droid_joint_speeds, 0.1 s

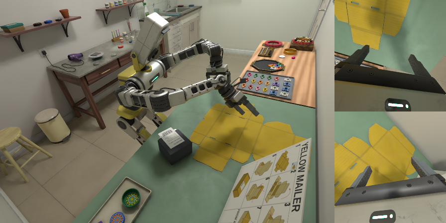R joints 105 16 -99 71 63 -65 13, 675 -72 116, 75 -2 -66, 50 -64 59, 110. L joints 109 34 -86 94 97 -97 -36, 481 131 120, 21 -1 -98, -97 12 -20, 110. Torso joints 236. Base. Camera 680 -802 672, -42 66 -62, 88 47 -10

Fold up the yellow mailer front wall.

[0.00, 0.09, -0.01, -0.27, 0.78, -0.45, 0.83, 0.00, 0.00, 0.00, 0.00, 0.00, 0.00, 0.00, 0.01, 0.00, 0.002, 0.000, 0.000, 0.00]
